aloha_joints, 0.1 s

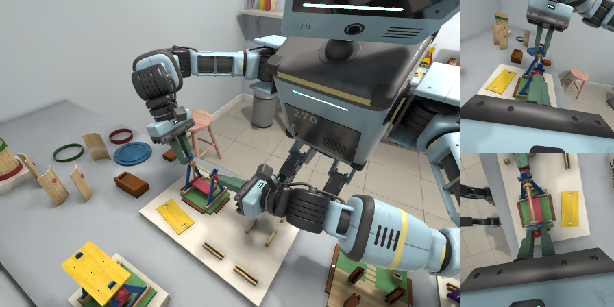R joints 124 47 -81 97 -71 84 -47, 532 -180 929, -5 38 -92, 99 14 0, 15. L joints 105 37 -83 106 -60 20 -46, 516 -48 925, 13 -96 -24, -99 -13 0, 0. Torso joints 327. Base. Camera 784 217 1326, -57 -52 -64, -69 72 2
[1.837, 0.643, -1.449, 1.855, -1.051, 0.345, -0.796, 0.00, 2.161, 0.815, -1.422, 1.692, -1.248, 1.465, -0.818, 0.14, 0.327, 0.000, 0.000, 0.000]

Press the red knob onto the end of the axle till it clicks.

[1.843, 0.633, -1.457, 1.851, -1.057, 0.337, -0.788, 0.00, 2.160, 0.809, -1.421, 1.699, -1.248, 1.459, -0.807, 0.07, 0.327, 0.000, 0.000, 0.000]
